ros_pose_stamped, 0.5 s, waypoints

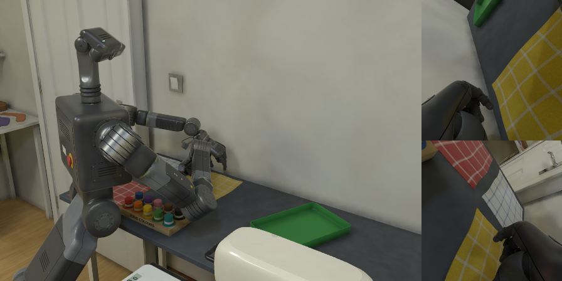R 414 122 56, 33 10 -94, -30 95 0, 65, tips 15 -8 124, 15 100 125, 6 44 74, -10 40 66, -21 39 59. L 590 195 56, 30 16 -94, -47 89 0, 34, tips 15 -13 125, 15 -80 126, 6 -44 75, -10 -40 66, -21 -39 60. Base. Camera -316 -1299 831, 47 81 -35, 86 -50 0
right_pose: {position: {x: 0.4144, y: 0.1224, z: 0.0556}, orientation: {x: -0.150, y: 0.973, z: 0.027, w: 0.172}}
right_gripper: {position: 0.0646}
right_thumb: {thumb_x: 0.0150, thumb_y: -0.0078, thumb_z: 0.1243}
right_index: {index_x: 0.0151, index_y: 0.1000, index_z: 0.1252}
right_middle: {middle_x: 0.0058, middle_y: 0.0435, middle_z: 0.0744}
right_ring: {ring_x: -0.0101, ring_y: 0.0402, ring_z: 0.0658}
right_little: {little_x: -0.0213, little_y: 0.0395, little_z: 0.0591}
left_pose: {position: {x: 0.5895, y: 0.1948, z: 0.0563}, orientation: {x: -0.236, y: 0.956, z: 0.043, w: 0.169}}
left_gripper: {position: 0.0342}
left_thumb: {thumb_x: 0.0152, thumb_y: -0.0128, thumb_z: 0.1246}
left_index: {index_x: 0.0153, index_y: -0.0805, index_z: 0.1255}
left_middle: {middle_x: 0.0061, middle_y: -0.0436, middle_z: 0.0746}
left_ring: {ring_x: -0.0097, ring_y: -0.0401, ring_z: 0.0664}
left_little: {little_x: -0.0207, little_y: -0.0392, little_z: 0.0595}
base: {forward: 0.0000, left: 0.0000, turn_left: 0.000}

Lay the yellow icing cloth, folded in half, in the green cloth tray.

right_pose: {position: {x: 0.4124, y: 0.1189, z: 0.0356}, orientation: {x: -0.157, y: 0.973, z: 0.026, w: 0.169}}
right_gripper: {position: 0.0393}
right_thumb: {thumb_x: 0.0151, thumb_y: 0.0105, thumb_z: 0.1246}
right_index: {index_x: 0.0151, index_y: 0.0844, index_z: 0.1254}
right_middle: {middle_x: 0.0058, middle_y: 0.0435, middle_z: 0.0743}
right_ring: {ring_x: -0.0102, ring_y: 0.0401, ring_z: 0.0657}
right_little: {little_x: -0.0217, little_y: 0.0395, little_z: 0.0585}
left_pose: {position: {x: 0.5902, y: 0.1920, z: 0.0363}, orientation: {x: -0.236, y: 0.956, z: 0.043, w: 0.169}}
left_gripper: {position: 0.0351}
left_thumb: {thumb_x: 0.0153, thumb_y: -0.0121, thumb_z: 0.1246}
left_index: {index_x: 0.0153, index_y: -0.0811, index_z: 0.1255}
left_middle: {middle_x: 0.0061, middle_y: -0.0434, middle_z: 0.0736}
left_ring: {ring_x: -0.0098, ring_y: -0.0395, ring_z: 0.0659}
left_little: {little_x: -0.0211, little_y: -0.0391, little_z: 0.0588}
base: {forward: -0.0002, left: 0.0001, turn_left: 0.000}
